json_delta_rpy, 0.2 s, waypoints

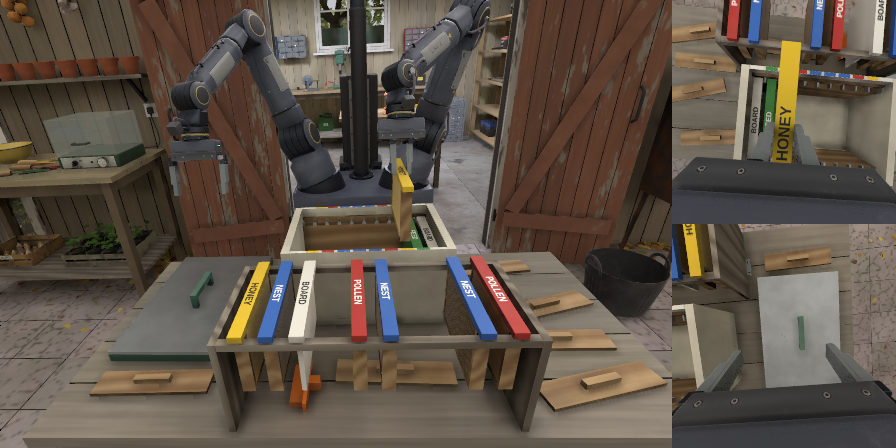R 405 -409 343, 26 0 -97, 0 -100 0, 110. L 374 92 366, 35 0 -94, 1 -100 0, 25. Base. Camera 1251 -23 639, -90 -6 -43, -4 100 -5

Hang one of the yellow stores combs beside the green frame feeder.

{"right": {"position": {"x": 0.3, "y": -0.1, "z": -0.2}}, "left": {"position": {"x": 0.3, "y": -0.8, "z": -39.6}, "rotation": {"roll": 0.1, "pitch": -0.1, "yaw": 0.0}, "grip": 0.00}, "base": {"forward": -0.1, "left": 0.1, "turn_left": 0.0}}
